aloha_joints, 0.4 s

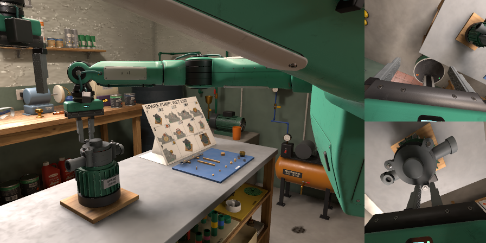R joints 89 13 -88 43 -92 90 64, 801 -143 1035, 1 1 -100, 55 84 1, 21. L joints 114 33 -99 81 -71 97 -133, 657 194 1224, 0 0 -100, 0 -100 0, 110. Torso joints 687. Base. Camera 229 518 1265, 33 -92 -21, -94 -34 -1
[1.987, 0.572, -1.734, 1.408, -1.240, 1.692, -2.314, 1.00, 1.555, 0.220, -1.528, 0.757, -1.609, 1.573, 1.117, 0.19, 0.687, 0.000, 0.000, 0.000]

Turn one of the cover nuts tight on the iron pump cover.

[1.987, 0.572, -1.734, 1.407, -1.240, 1.692, -2.314, 1.00, 1.557, 0.220, -1.534, 0.757, -1.607, 1.568, 0.249, 0.19, 0.687, 0.000, 0.000, 0.000]
